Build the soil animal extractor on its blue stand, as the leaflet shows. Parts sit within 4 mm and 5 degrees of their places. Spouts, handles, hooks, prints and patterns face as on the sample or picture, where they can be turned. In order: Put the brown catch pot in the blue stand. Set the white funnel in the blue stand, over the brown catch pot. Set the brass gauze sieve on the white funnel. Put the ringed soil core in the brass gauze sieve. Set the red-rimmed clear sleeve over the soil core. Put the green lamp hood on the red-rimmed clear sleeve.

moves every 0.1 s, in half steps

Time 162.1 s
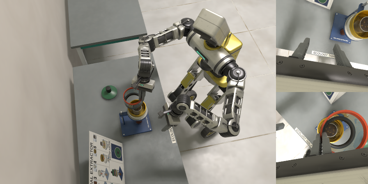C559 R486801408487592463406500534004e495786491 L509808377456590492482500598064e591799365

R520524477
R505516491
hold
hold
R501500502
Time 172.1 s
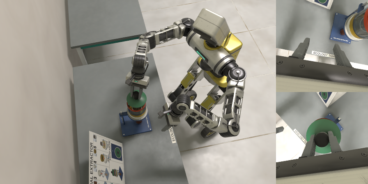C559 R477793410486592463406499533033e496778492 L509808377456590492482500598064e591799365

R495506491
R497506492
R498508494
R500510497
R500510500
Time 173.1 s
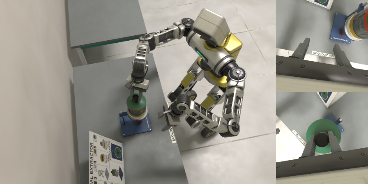C559 R477798409486592463406499533033e496781492 L509808377456590492482500598064e591799365

hold
hold
R500500500498500501520
hold
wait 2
R500498500
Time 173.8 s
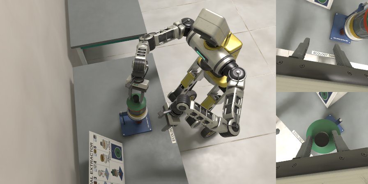C559 R477798409486592463406499533053e495781492 L509808377456590492482500598064e591799365

R501482502
R504462505
R503446508
R501438512498500501515
R496436518486500505500
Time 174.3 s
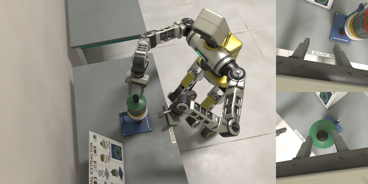C559 R477787410485591462406499533053e498775492 L509808377456590492482500598064e591799365

R491440527473500508531
R485448537467500510500
R485454539466500511507
R484458541466500511500
R482462542467500510500
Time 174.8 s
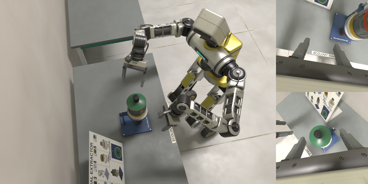C559 R474773420477574437406499534091e488779509 L509808377456589492482500598064e591799365

R483462544472498509500e480534559
R485464542476498508500
R488470537484500505500
R491476527
R495486514
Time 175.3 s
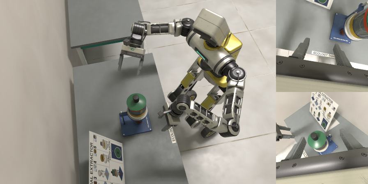C559 R470764430473560424406500533091e484784521 L509808377456590492482500598064e591799365

R498496504
R500500500
hold
hold
R500500500
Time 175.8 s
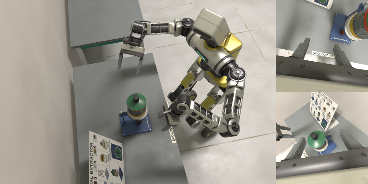C559 R470763431473560424406500533091e484783522 L509808377456590492482500598064e591799365

hold
hold
hold
hold
hold
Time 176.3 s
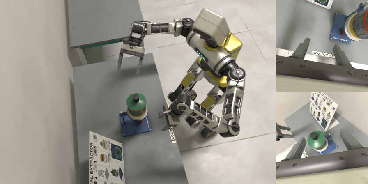C559 R470763431474560424406500533091e484783522 L509808377456590492482500598064e591799365

done
